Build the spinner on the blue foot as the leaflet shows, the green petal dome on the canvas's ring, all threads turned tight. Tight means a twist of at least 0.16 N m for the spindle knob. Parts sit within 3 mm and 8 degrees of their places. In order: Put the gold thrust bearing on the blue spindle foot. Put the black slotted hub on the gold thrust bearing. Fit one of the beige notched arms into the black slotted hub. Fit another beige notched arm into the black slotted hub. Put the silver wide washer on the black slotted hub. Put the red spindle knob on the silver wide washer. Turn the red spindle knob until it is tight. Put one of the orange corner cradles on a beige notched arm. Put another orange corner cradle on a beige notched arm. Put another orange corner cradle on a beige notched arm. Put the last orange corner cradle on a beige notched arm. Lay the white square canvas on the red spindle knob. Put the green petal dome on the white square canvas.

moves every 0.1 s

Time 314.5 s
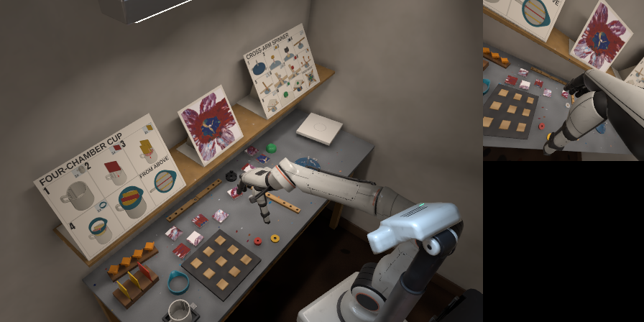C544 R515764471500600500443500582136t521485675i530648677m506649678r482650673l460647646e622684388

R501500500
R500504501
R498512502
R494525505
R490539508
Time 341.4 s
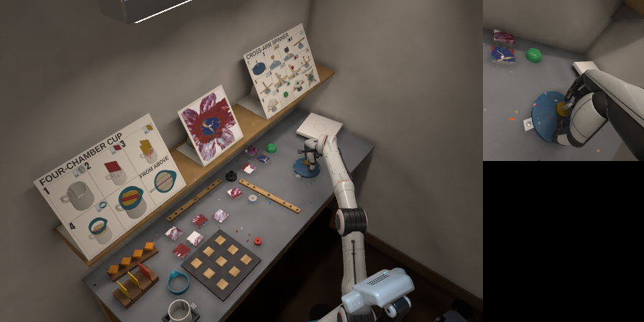C544 R587838599497600502492497600029t523532655i523601657m509563600r486558587l470555579e605776462

Rm500499506r500500503l501499506
R500497499r500500503
R500494499r500500503
R500489498r500500503
R500482498m500500501r500500503
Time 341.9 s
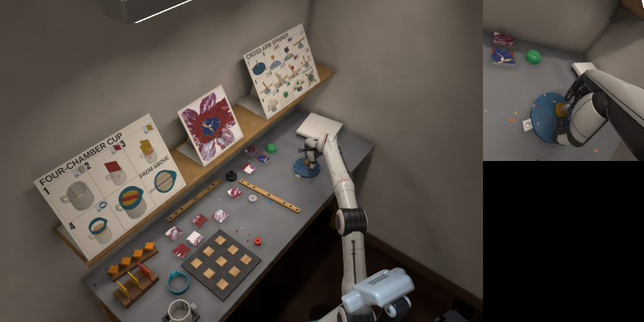C544 R587835599497600502492497600028t523532655i523601657m509562605r486558592l470555584e605776462

R498476498
R494472496r500499502
R485470492499500499500
R471465485499499499500
R460465479499499499500
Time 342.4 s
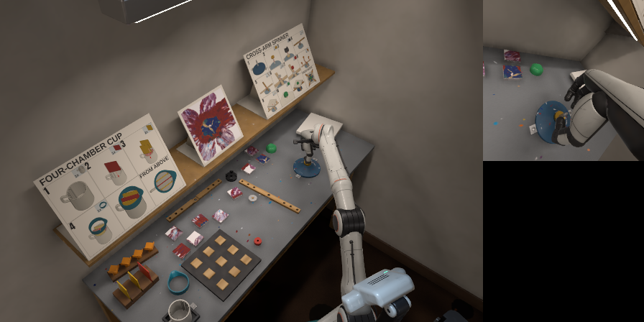C544 R578819595498600502491498600028t523532655i523601657m509562606r486557594l470555584e602775461

R463471480
R473480485500499500500
R487490492
hold
hold
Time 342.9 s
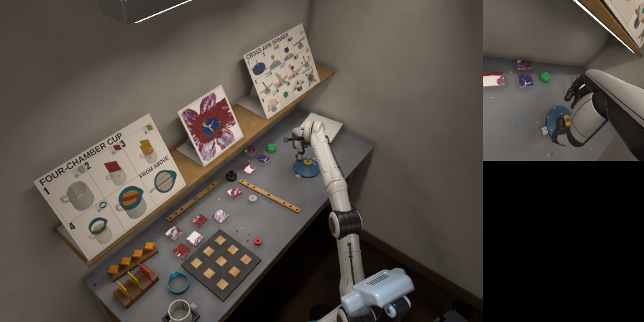C544 R569812590499600502491498600028t523532655i523601657m509562606r486557594l470555584e598772457

hold
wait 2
R500499498
R499499498
hold
hold
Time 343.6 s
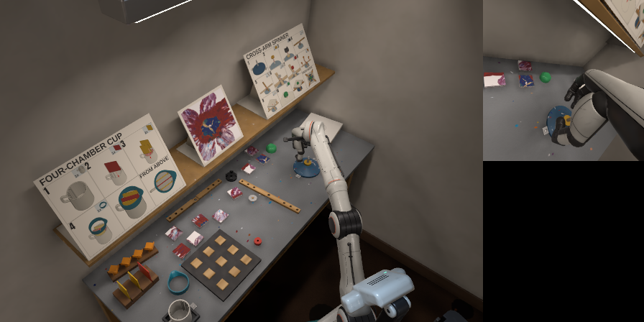C544 R568812589498600502490498600028t523532655i523601657m509562606r486557594l470555584e598772457

hold
Rt500499502i499503504
Rt501490513i498514515
Rt501477521i498532520
Rt502462517i499535514
Rt499465506i501525504
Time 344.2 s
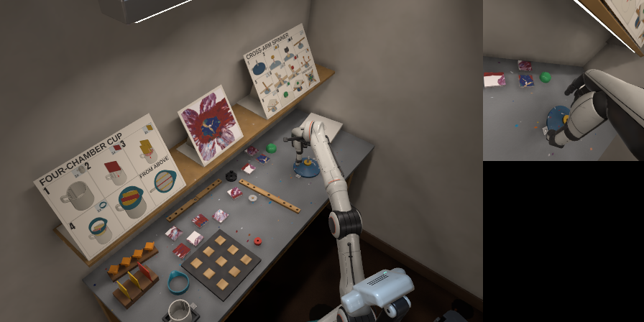C544 R568812589498600502490498600081t525499677i521640678m509562606r486557594l470555584e598772457

Rt497479499
Rt497492498i501506498
Rt498497499
hold
Rt500499500
hold
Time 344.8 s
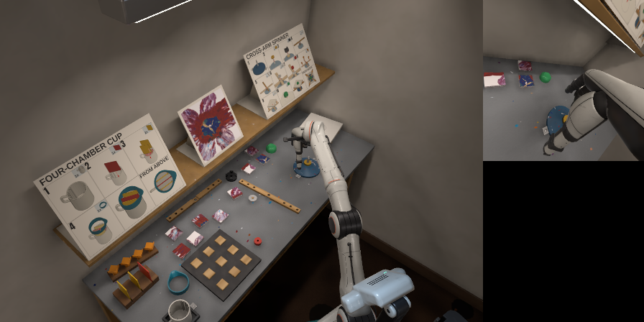C544 R568812589498600502490498600098t521484675i522645677m509562606r486557594l470555584e598772457

hold
R496499495501502502500t500502501i500498501
R491500491501505504500t500508502i500493501
R482501484503510507500t500511501i500489500
R473503478504514510500t500513501i500489500
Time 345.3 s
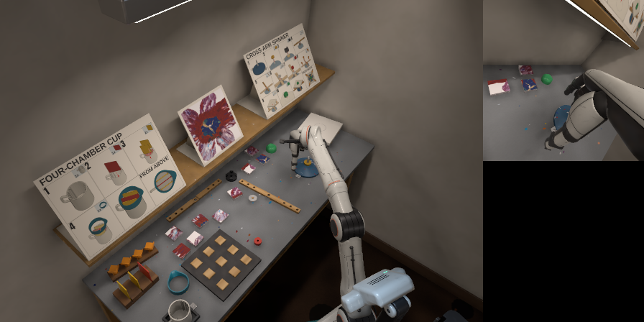C544 R564812586492600504499496600085t522492677i522636679m509562606r486557594l470555584e597767451

R467502472505517513500t500511500i500490500
R465503470505518514500t499511500i499488500
R464504470504518514500t499510500i499489500
R465504471504518513500t500510500i500490500
R465504472504518513500t500510500i500496500
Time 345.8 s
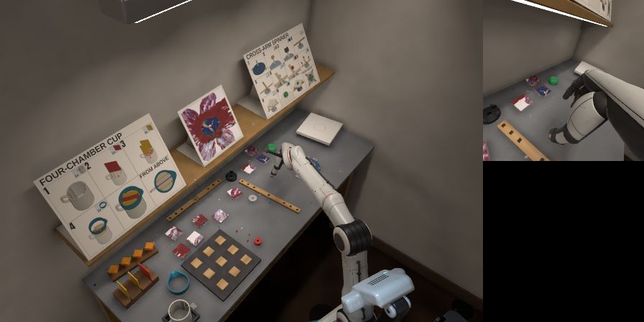C544 R542815570469593521537491592057t521511677i521617678m509562606r486557594l470555584e595756431

R465503472504518513500t500509500i500496500
R465504472503518513500t500499500
R464505472504518513500t501502499i501492499m500500497r499501498l500501498
R465507474504517513500t500503500i500498500m499500500r499500500l501500500
R468513483502514511500t500505500i500496500m499500500r500500499
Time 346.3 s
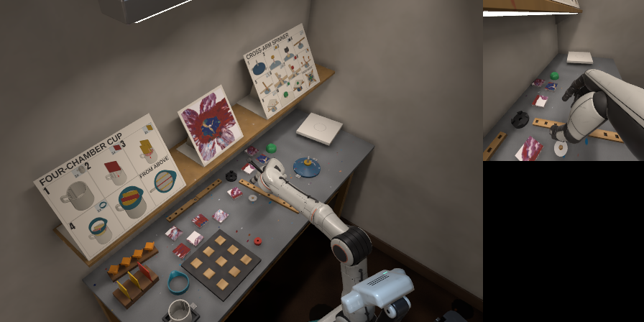C544 R522817556457581541567497575047t521518677i521612678m509562605r486557593l470555584e592753421

R472521494501509507500t500502500i500503500m500500502r500500501l500500501
R473530508500505504500i500502500
R474532517
R472524523
R470511525
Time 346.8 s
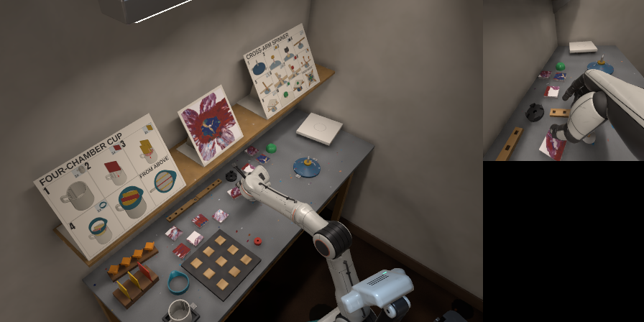C544 R506831563457579544572501570047t522520677i521613678m509562606r486557594l469556584e580760431

R471504526
R473503526
R476503525
R479504522
R485503516
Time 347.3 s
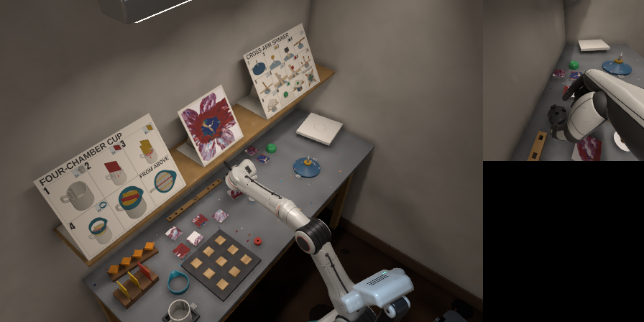C544 R492834576457579543572501570047t522520677i521613678m509562606r486557594l469556584e568774444

R492501510
R497499505
hold
hold
hold
hold
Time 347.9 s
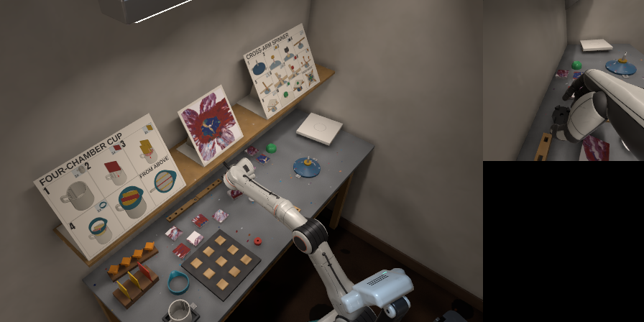C544 R490834578456579544571501570047t522520677i521613678m509562606r486557594l469556584e566777447

hold
R502499500
R502498501
hold
hold
R501500499
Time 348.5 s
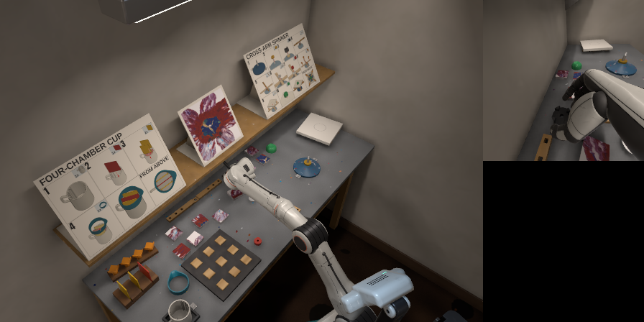C544 R491834578456579544571501570047t522520677i521613678m509562606r486557594l469556584e566777447

hold
R500503500
R500507500
R500513500
R500514500
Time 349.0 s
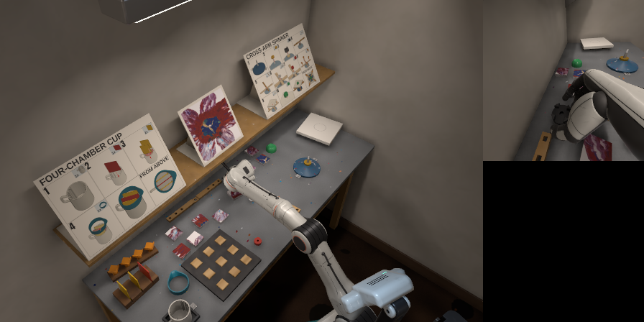C544 R490839579456579544571501570047t522520677i521613678m509562606r486557594l469556584e565778447

R499513500
R500509500501500499500
hold
R500501499500500500500
Rt498499500
hold
Rt498503500i500497500
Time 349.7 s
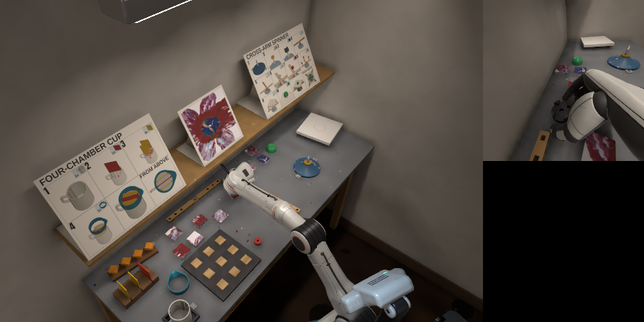C544 R490842579457578544572500570046t522520676i521614678m509562606r486557594l469556584e565779448

Rt499505500i500495500
hold
R501501500t499505500i500495500
Rt499504500i500495500
Rt499504500i500495500
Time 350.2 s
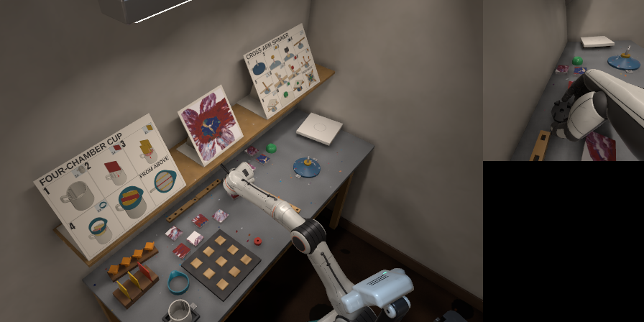C544 R490842579457578544571500570038t523525677i522607678m509562606r486557594l469556584e565779448

Rt499505500i500495500
Rt498505500i499494500
Rt498505500i499494500
Rt498501500i499493500
Rt499509498i501490498m500500498r500500498l501500499
R501502499t500520496i502481495m500499495r500500496l501501496
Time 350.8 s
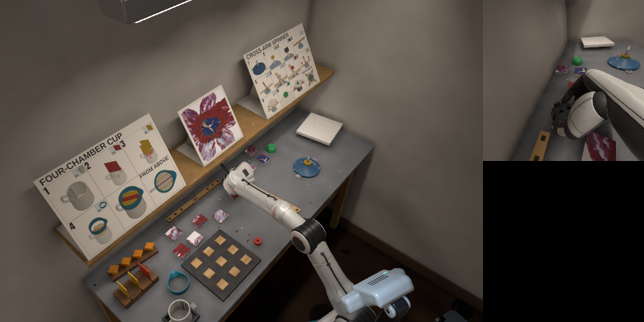C544 R490842579457578544571500570033t522528677i521602679m509562605r486557593l469556584e565779448

Rt501529494i503474493r500500496
Rt501528494m500500495r500500496l501501496
Rt500529494i503475494m500500495r500500496l501501497
Rm500500496r500501496l501501497
Rm500500496r500501496l500501497
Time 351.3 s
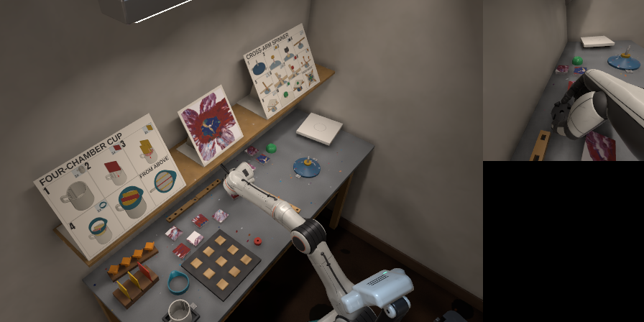C544 R490842579457578544571500570029t523530677i521600678m509561597r486558587l470558578e565779448

R501500500m500500496r500501496l500501497
R501496500m500500496r500501496l500501497
R502491500t500527493m500501496r500501496l500501497
R505486499
R509485498501500499500t503527493m500502498r499502498l500500498
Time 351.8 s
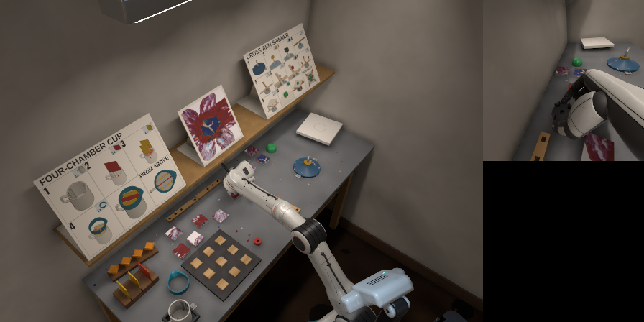C544 R490839579457579544571500570030t521531677i521601678m509562591r486559581l469559573e565778447

R519487495501501498500
R530489492501502496500
R541486490501503495500
R548485488501504495500
R553483487501504494500
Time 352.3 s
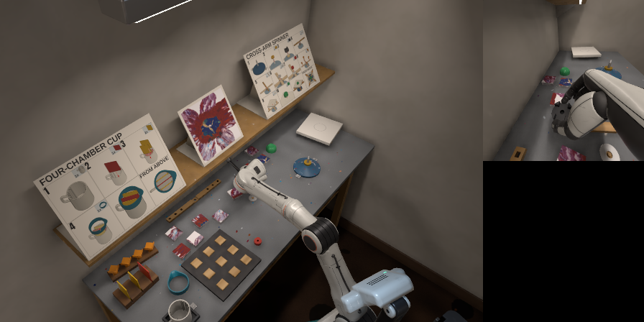C544 R505833576463580547573494568030t522531677i521601678m509564590r486560580l469559572e574767440

R554483486501504493500
R554484487501504493500
R553485487501504493500
R555483488501504493500
R553482491499504495500
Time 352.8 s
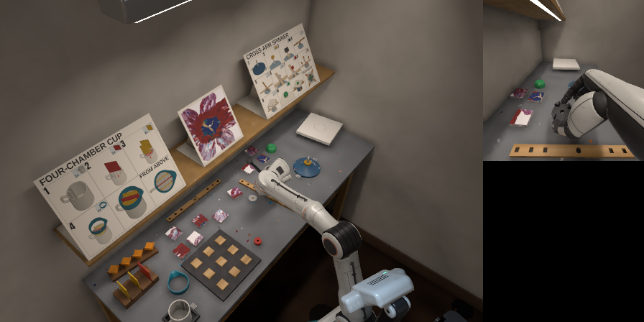C544 R538823568477582553576482562030t522531677i521601678m509564590r485560580l469559572e588756428

R550482503494501497500
R545481514489498500500
R535482524485496503500
R524484530484494505500
R518487531484493506500
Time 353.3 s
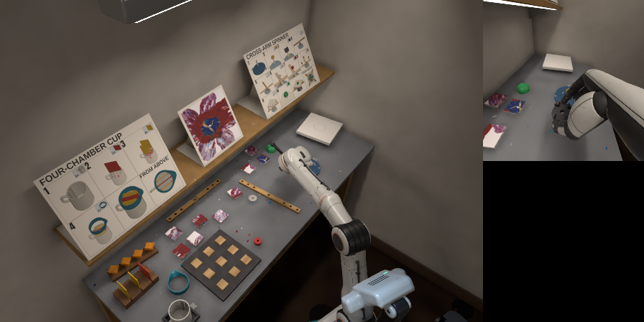C544 R559815576473590533574497568030t522531677i521601678m509564590r485560580l469559572e594757434

R514489528487492506500
R512491525491491506500
R514493524493488507500
R522495520499482507500
R531497516505478508500
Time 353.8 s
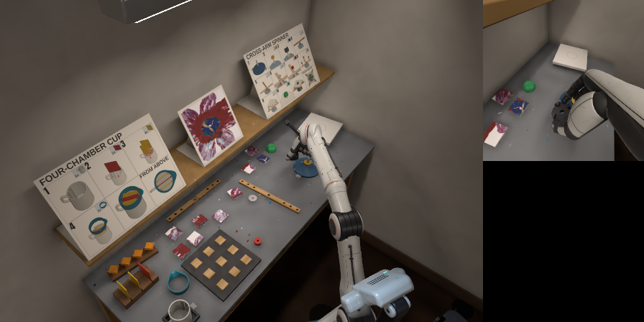C544 R566812589458591509556518581030t522531677i521601678m509564590r485560580l469559572e598769454

R536497510510477509500
R537499508513477508500
R537499507513478508500
R534500507512479508500
R528507509510479507500
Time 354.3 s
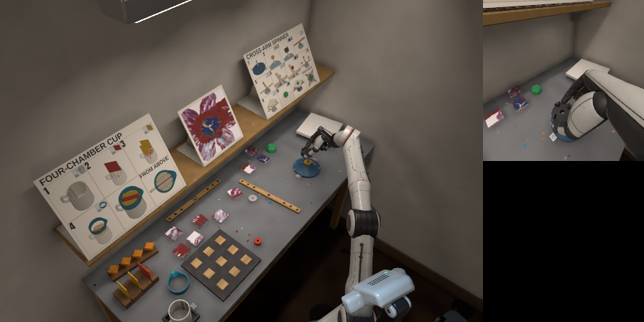C544 R582811594445583504517507598030t522531677i521601678m509564590r485560580l469559572e614770456

R519513511507481506500
R508516511503486505500
R500514507500492503500
R497508503
R499501500500500501500
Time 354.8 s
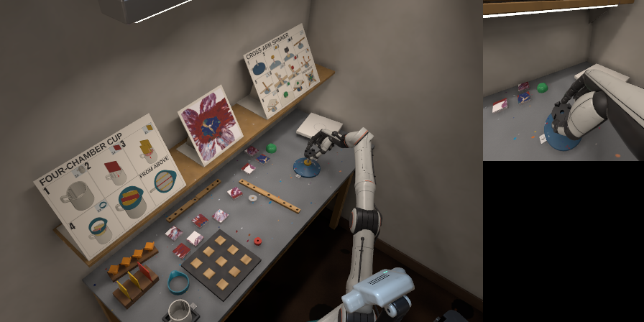C544 R588817599439579494490500600030t522531677i521601678m509564590r485560580l469559572e620785468

hold
hold
hold
hold
R498499498
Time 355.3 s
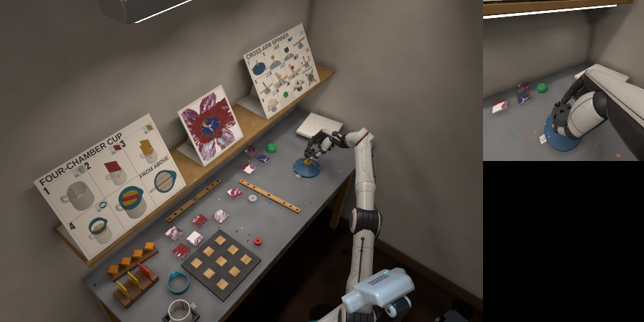C544 R588817599438578494491500600030t522531677i521601678m509564590r485560580l469559572e620785468

R498499497
hold
Rt503527493m500501499r500501499
hold
hold
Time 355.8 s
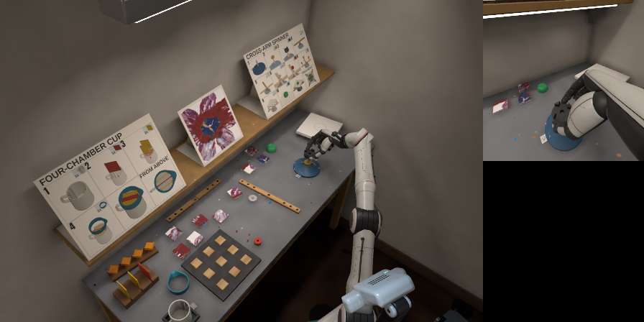C544 R587817598438578494491500600030t523531676i521601678m509565589r486561579l469559572e620784468

R499501500
R499504501501500501500
R499506501
R499506500
R499507500
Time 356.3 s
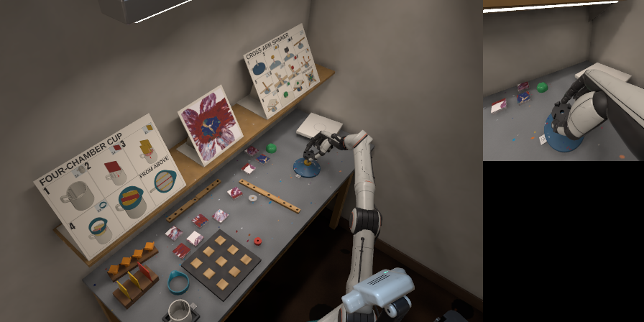C544 R587821599438578495491499600030t523531676i521601678m509565589r486561579l469559572e620785468

R499509499
R500510499
R500508499
R500509499
R500514498t499519495i503476493
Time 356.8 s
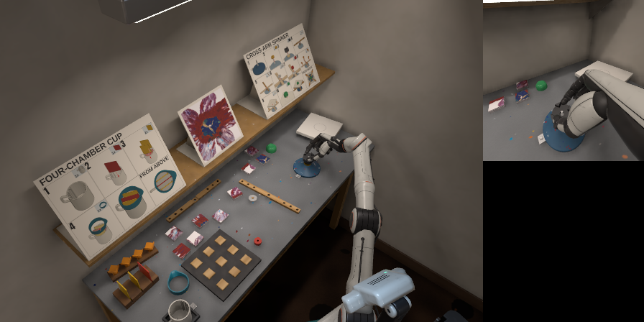C544 R587824600437578495491498600018t526541674i522596677m509565589r486561579l469559572e620784468

R500519498
R499522498
R499523498t494514496
hold
hold
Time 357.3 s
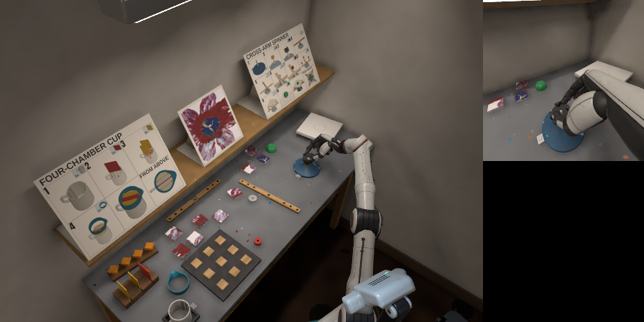C544 R587825600436577496491497600011t532548673i522596677m509565589r486561579l469559572e620784468

R498520497
R498516497
R498511498
R498505497
R498501497
R498501497
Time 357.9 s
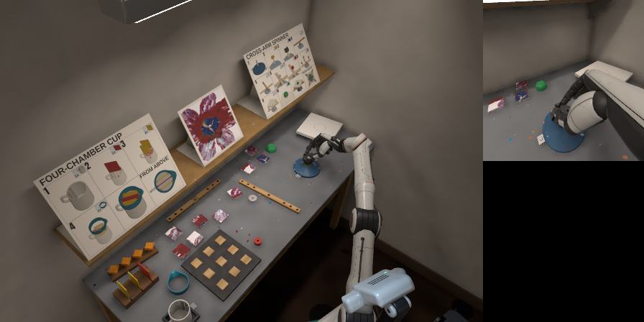C544 R587824600437578495491498600005t528553672i522595677m509565589r486561579l469559572e620785468

Rt496505499
hold
hold
R499506496
R499510497499500499500
R499515498t497504499
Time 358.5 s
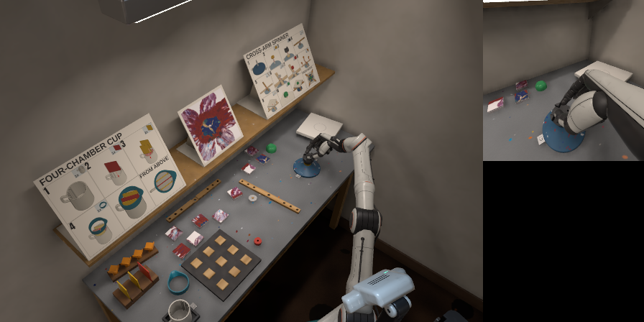C544 R587824600437578496491498600004t528554672i521595677m509565589r486561579l469559572e620785468

R499520498498500498500t495504499
R498523498
R498524498498500498500
R498524497
R498524497
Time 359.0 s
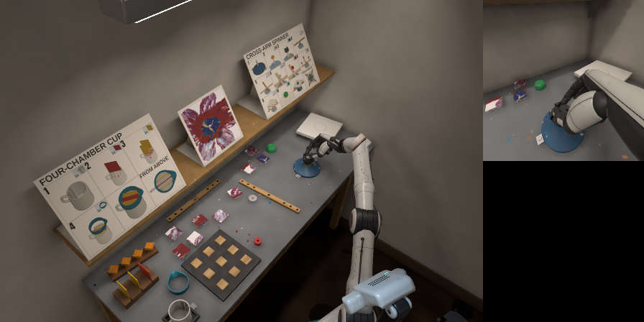C544 R587825600438578496492499600003t533555671i522594677m509565589r486561579l469559572e620785468

hold
hold
R498518497
R497512497
R498507497
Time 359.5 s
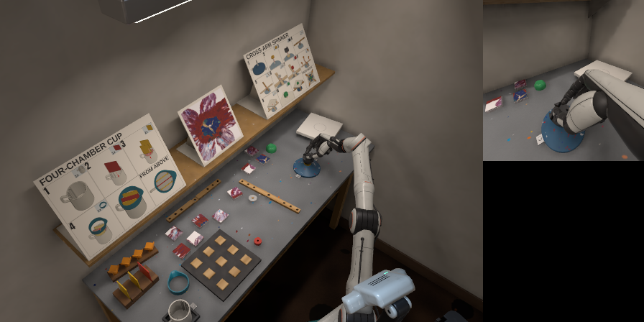C544 R587825600438578495492499600003t532554671i522594677m509565589r486561579l469559572e620785468

R498504497
R499504497
R499504497499500499500
hold
Rt494506498i503479494
